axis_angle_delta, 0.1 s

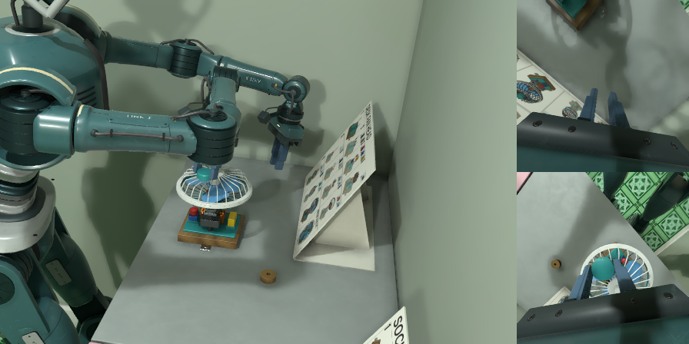R 374 28 197, -15 -15 -98, -70 71 0, 38. L 578 238 112, -16 -5 -99, -27 96 0, 21. Base. Camera 274 -1269 882, 15 87 -46, 99 -13 8

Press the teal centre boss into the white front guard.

right position: 2.0 3.6 0.9; rotation: 0.64 -0.77 0.08 0.3; gripper: 2.9
left position: 0.0 0.0 0.0
base: 0.0 0.0 0.0
